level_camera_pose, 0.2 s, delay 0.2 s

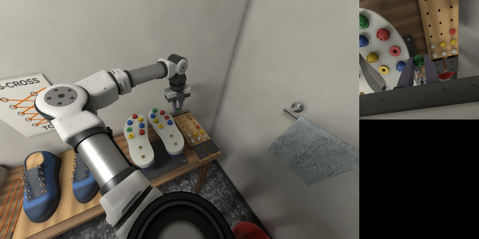R -9 430 494, 0 100 1, 91 0 42, 20. Base. Camera 640, 0 72 70, 100 0 0
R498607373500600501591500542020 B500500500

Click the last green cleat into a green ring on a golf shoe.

R475607365500600500591500542000
